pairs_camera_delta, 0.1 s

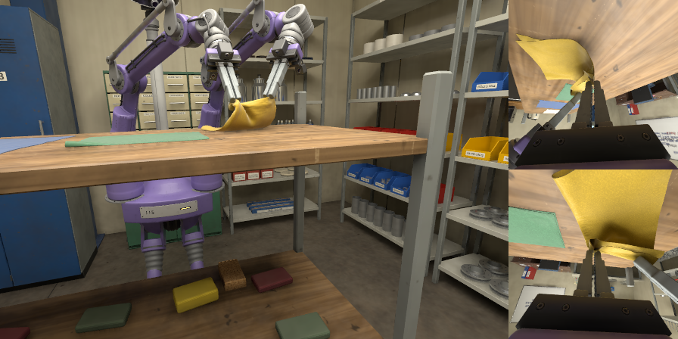R -46 -168 603, 28 87 -40, 92 -11 38, 3. L 38 -186 636, -34 89 -32, 82 12 -56, 3. Camera 1203, -2 -97 -23

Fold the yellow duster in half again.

R: position x=-15 y=+14 z=+24 rotation rx=-0.1 ry=+0.0 rz=+0.0 grip=+3 | L: position x=-12 y=+19 z=+27 rotation rx=+0.4 ry=-0.3 rz=-0.7 grip=+2
